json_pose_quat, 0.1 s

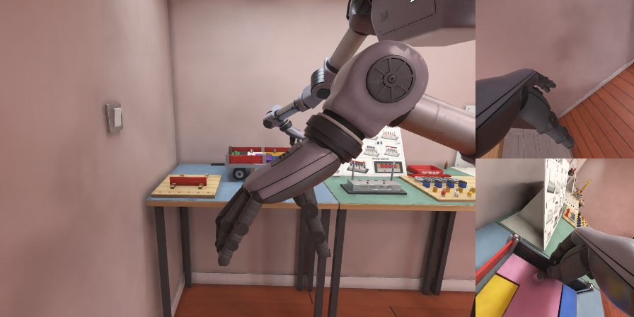R 136 -736 107, -7 0 -100, -100 1 7, 1, tips 15 37 124, 21 53 125, 5 54 125, -12 43 55, -28 40 50. L 340 301 222, -1 9 -100, -100 4 2, 96, tips 15 12 123, 26 -105 124, 5 -106 125, -16 -106 122, -40 -102 103. Base. Camera 371 614 415, 5 -97 -24, -100 -5 0
{"right": {"position": [0.136, -0.736, 0.107], "rotation": [0.025, 0.702, -0.712, -0.025], "gripper": 0.001, "thumb": [0.015, 0.037, 0.124], "index": [0.021, 0.053, 0.125], "middle": [0.005, 0.054, 0.125], "ring": [-0.012, 0.043, 0.055], "little": [-0.028, 0.040, 0.050]}, "left": {"position": [0.340, 0.301, 0.222], "rotation": [0.027, -0.691, 0.721, 0.037], "gripper": 0.096, "thumb": [0.015, 0.012, 0.123], "index": [0.026, -0.105, 0.124], "middle": [0.005, -0.106, 0.125], "ring": [-0.016, -0.106, 0.122], "little": [-0.040, -0.102, 0.103]}, "base": [0.000, 0.000, 0.000]}

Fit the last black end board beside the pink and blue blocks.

{"right": {"position": [0.134, -0.736, 0.106], "rotation": [0.024, 0.701, -0.712, -0.026], "gripper": 0.003, "index": [0.021, 0.054, 0.125], "little": [-0.028, 0.041, 0.050]}}
